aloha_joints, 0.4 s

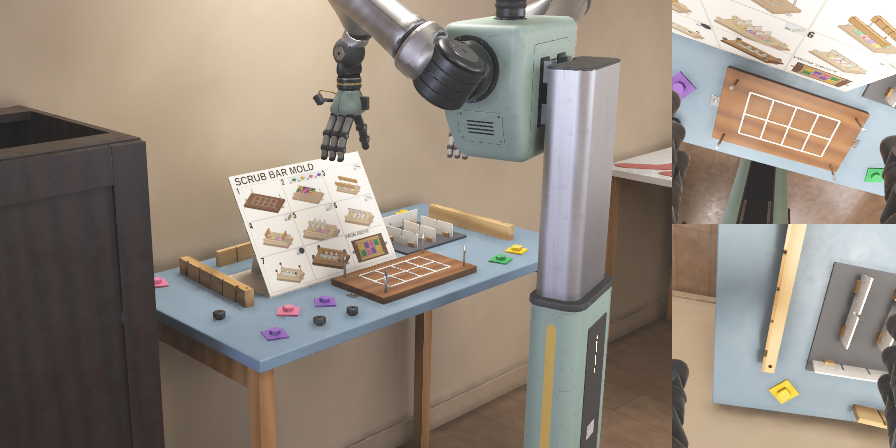R joints -14 108 -5 104 -67 12 18, 396 -555 1076, 0 0 -100, 0 100 0, 126, tips 0 -75 145, 23 74 147, 0 74 147, -23 74 147. L joints 125 -2 -121 96 -54 31 -81, 482 -58 1153, 0 0 -100, 0 -100 0, 126, tips 0 76 145, 23 -74 147, 0 -74 147, -23 -74 147. Torso joints 880. Base. Camera -744 1868 1638, 53 -80 -28, -84 -55 -1
[2.176, -0.043, -2.106, 1.678, -0.947, 0.542, -1.412, 1.00, 0.000, 0.076, 0.145, 0.023, -0.074, 0.147, 0.000, -0.074, 0.147, -0.023, -0.074, 0.147, -0.247, 1.887, -0.086, 1.823, -1.162, 0.211, 0.323, 1.00, 0.000, -0.075, 0.145, 0.023, 0.074, 0.147, 0.000, 0.074, 0.147, -0.023, 0.074, 0.147, 0.880, 0.000, 0.000, 0.000]

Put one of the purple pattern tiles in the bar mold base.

[2.181, -0.042, -2.105, 1.675, -0.951, 0.551, -1.416, 1.00, 0.000, 0.076, 0.145, 0.023, -0.074, 0.147, 0.000, -0.074, 0.147, -0.023, -0.074, 0.147, -0.240, 1.890, -0.087, 1.822, -1.168, 0.218, 0.321, 1.00, 0.000, -0.075, 0.145, 0.023, 0.074, 0.147, 0.000, 0.074, 0.147, -0.023, 0.074, 0.147, 0.867, 0.000, 0.000, 0.000]
